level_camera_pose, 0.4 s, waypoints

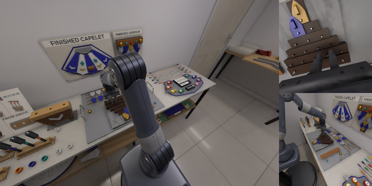R -202 579 468, 0 100 0, -88 0 -47, 21. Base. Camera 675, 0 72 70, 100 0 0
R450645367500600500412500453021 B500500500

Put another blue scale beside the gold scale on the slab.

R429646379500600500412499453021
